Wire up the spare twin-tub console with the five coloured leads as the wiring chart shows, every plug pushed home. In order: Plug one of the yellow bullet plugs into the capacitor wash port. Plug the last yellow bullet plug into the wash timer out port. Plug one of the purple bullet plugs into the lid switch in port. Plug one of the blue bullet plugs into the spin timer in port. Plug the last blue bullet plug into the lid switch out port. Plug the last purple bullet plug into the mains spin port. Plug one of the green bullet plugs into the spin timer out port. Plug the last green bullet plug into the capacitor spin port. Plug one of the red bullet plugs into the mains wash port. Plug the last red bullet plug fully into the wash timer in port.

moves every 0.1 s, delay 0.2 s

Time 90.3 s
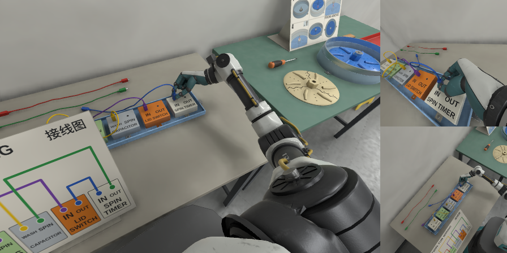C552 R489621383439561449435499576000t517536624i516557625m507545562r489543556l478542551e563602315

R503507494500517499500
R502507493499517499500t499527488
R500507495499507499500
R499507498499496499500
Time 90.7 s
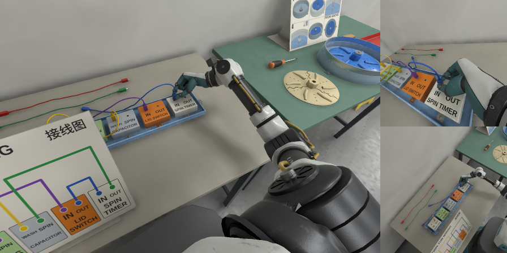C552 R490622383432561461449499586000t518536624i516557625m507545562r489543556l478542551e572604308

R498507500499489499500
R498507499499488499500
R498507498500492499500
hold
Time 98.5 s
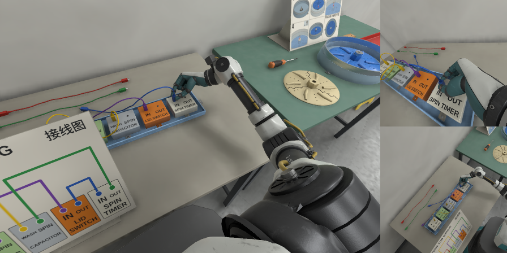C552 R489621382437562453441501580004t514534624i516561626m506545563r490542556l478541551e567603312

Rt501498500i500501500m500499507l500499503
Rm500500504r500499506l501498503
Rm500500503l501498503
Rm500500502r500500504l501499503
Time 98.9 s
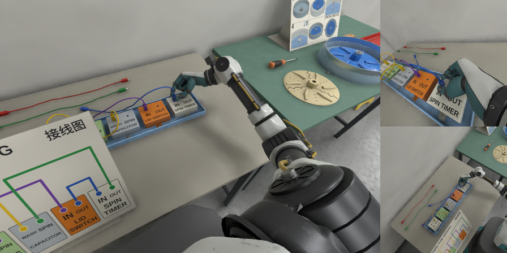C552 R489621382437562453441501580008t515530624i516564626m506543569r490541561l478540555e567603312

Rm500500502r500500502
Rm500500502l500500502
Rm500500502r500500501
Rm500500502
R503495502t500497500i499503499m500500502
R510490507501500500500m500501502
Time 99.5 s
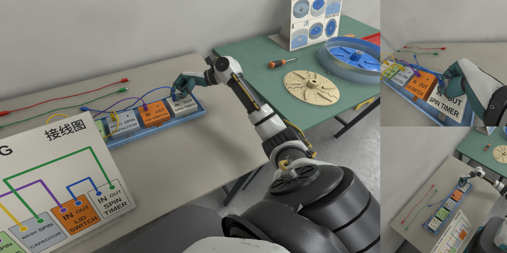C552 R489621382437562453441501580008t515530624i516563626m506543572r490540566l478538559e567603312

R515480511504498500500
R516469513508495499500
R515458514513492498500
R513449512519489497500
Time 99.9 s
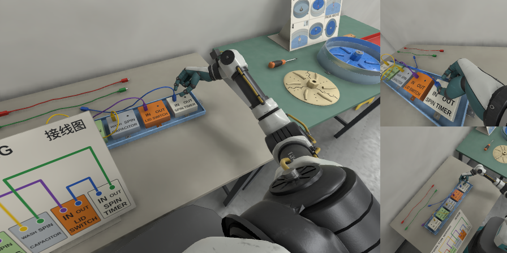C552 R494614386439565455438496578013t515527624i515566625m506544574r490540566l478538559e569598316

R514444509524487497500
R517442506526485497500
R519446503524486497500
R519452501522487497500
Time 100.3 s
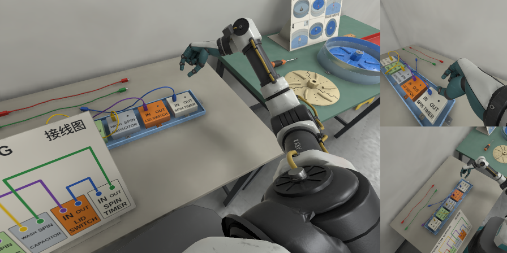C552 R501592392449580468424477561013t515527624i515566625m506544574r490540566l478538559e571587322

R517458500519489497500
R513465500516491498500
R509474499512493498500
R507481499508495499500
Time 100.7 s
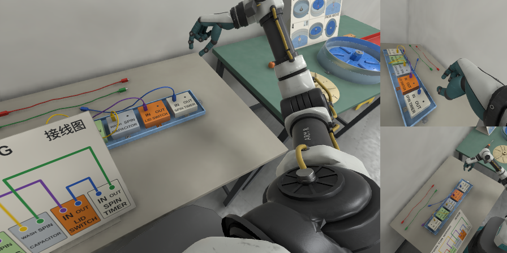C552 R509575393457589485415466540013t515527624i515566625m506544574r490540566l478538559e573578326

R504487499505497500500
R502494498502499500500
R500497498
hold
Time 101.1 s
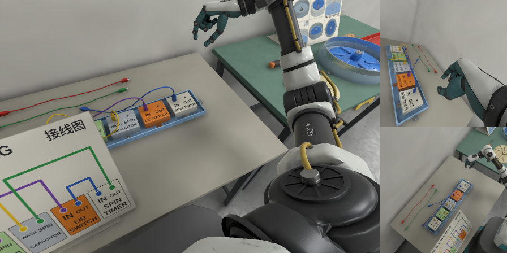C552 R511570394459590490413463532013t515527624i515566625m506544574r490540566l478538559e573575326

hold
B500500503
B498499510
B496498522
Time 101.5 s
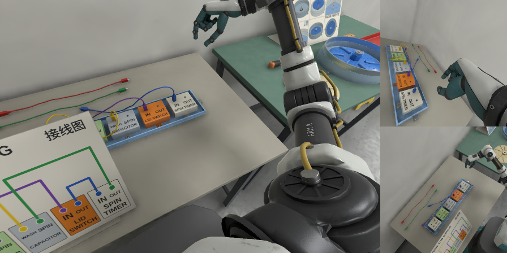C552 R511570394459590490413464533013t515527624i515566625m506544574r490540566l478538559e573575327

B494496534
B492495545
B491494554
B490493562
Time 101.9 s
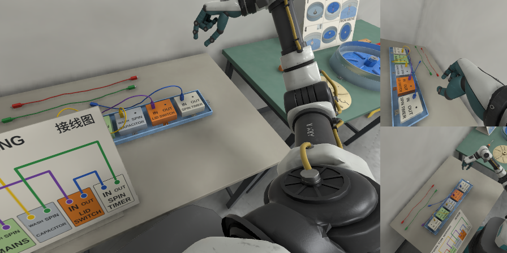C552 R511570394459590490413464533013t515527624i515566625m506544574r490540566l478538559e573575326

B488492569
B487491574
B487491579
B487491580
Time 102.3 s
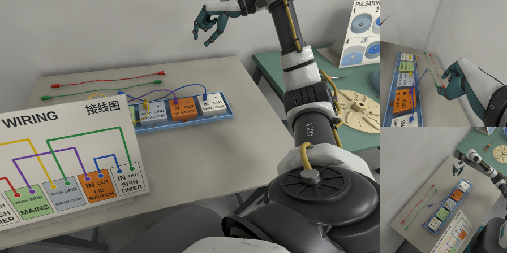C552 R511570394459590490413464533013t515527624i515566625m506544574r490540566l478538559e573575326

B487491580
B487491577
B487491575
B488492569
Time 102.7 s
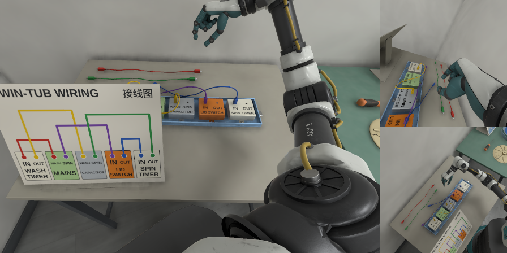C552 R511570394459590490413464533013t515527624i515566625m506544574r490540566l478538559e573575327

B490493562
B491494552
B492495544
B495497532
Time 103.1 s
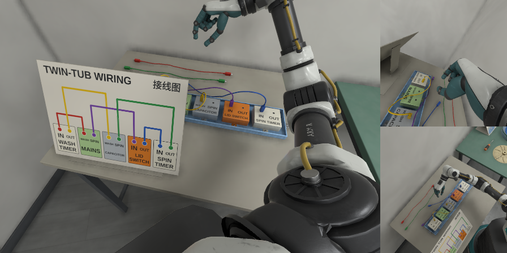C552 R511570394459590490413464533013t515527624i515566625m506544574r490540566l478538559e573575327

R500498498 B497498521
B498499509
hold
hold
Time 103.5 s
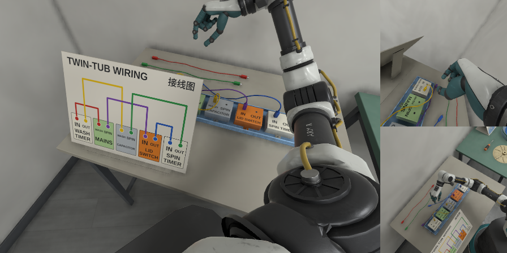C552 R511570394459591490413464533013t515527624i515566625m506544574r490540566l478538559e573575326

hold
hold
R502503501505497500500
R506508505510495500500
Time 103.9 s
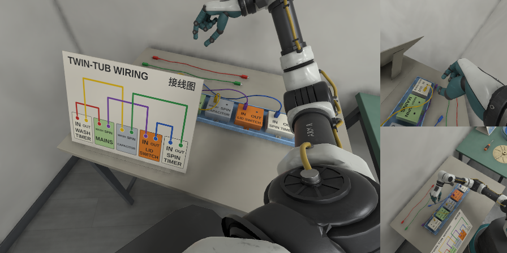C552 R511570394459590490413464533013t515527624i515566625m506544574r490540566l478538559e573575327

R510513508515493499500
R512516510519491499500
R515521513522490498500
R518524515524489498500
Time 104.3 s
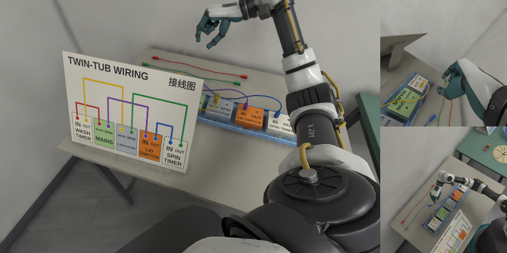C552 R515576398460591504410460516013t515527624i515566625m506544574r490540566l478538559e575576325

R518527515526488497500
R516529514527488496500
R511531511527487495500
R508534509526486494500
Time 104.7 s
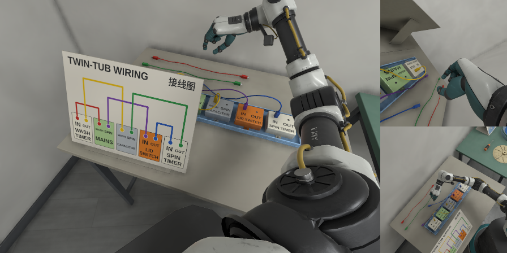C552 R522588406461587531408463486013t515527624i515566625m506544574r490540566l478538559e578577323

R505539505526485494500
R503540501525485494500
R503539497524485495500
R502536496521487496500
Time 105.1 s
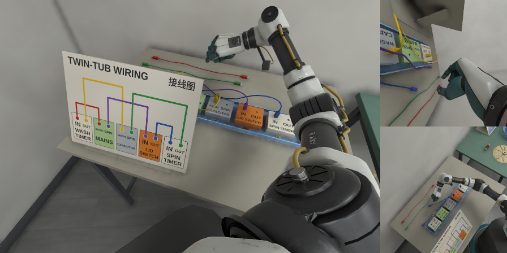C552 R525604410458574552412482456013t515527624i515566625m506544574r490540566l478538559e578581320

R501534497516490496500
R499530499511493497500
R497522501506496499500
R496515502
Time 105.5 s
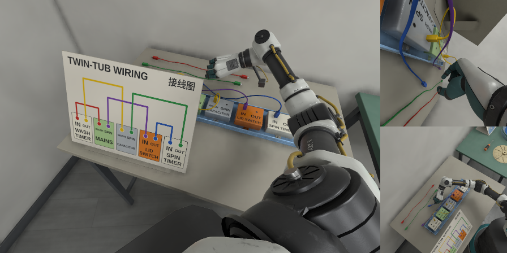C552 R525619410453563562419499441013t515527624i515566625m506544574r490540566l478538559e578587318

R497505501
hold
hold
R500498498
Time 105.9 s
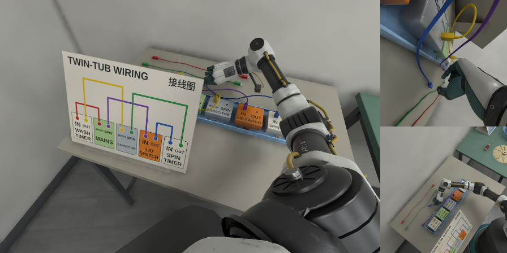C552 R524623411452561563420499440013t515527624i515566625m506544574r490540566l478538559e575589318

hold
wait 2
R496503504
R492509510
R489514513
